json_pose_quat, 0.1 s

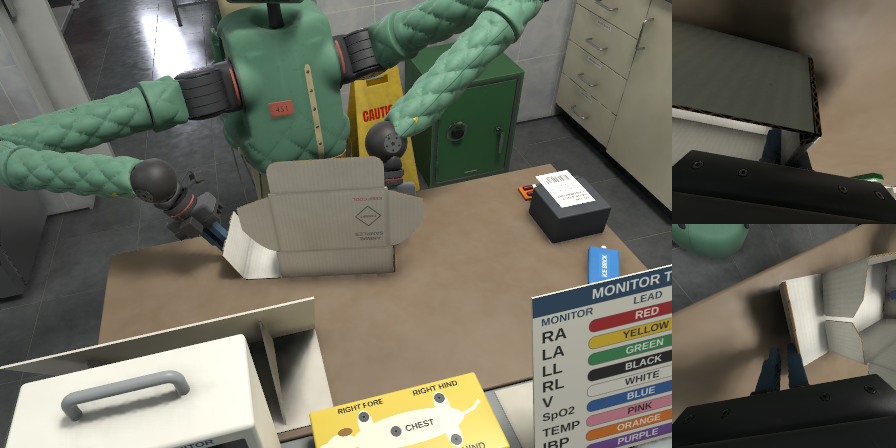R 582 -297 44, 17 46 -87, 30 81 50, 11. L 704 40 30, 45 -17 -88, 35 94 0, 8. Base. Camera 1475 -289 832, -72 20 -67, 33 94 -8
{"right": {"position": [0.582, -0.297, 0.044], "rotation": [0.045, 0.171, 0.951, 0.252], "gripper": 0.011}, "left": {"position": [0.704, 0.040, 0.030], "rotation": [0.246, 0.173, 0.953, -0.043], "gripper": 0.008}, "base": [0.000, 0.000, 0.000]}

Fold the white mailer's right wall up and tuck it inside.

{"right": {"position": [0.586, -0.285, 0.025], "rotation": [0.035, 0.173, 0.962, 0.206], "gripper": 0.012}, "left": {"position": [0.704, 0.040, 0.022], "rotation": [0.245, 0.173, 0.953, -0.043], "gripper": 0.006}}
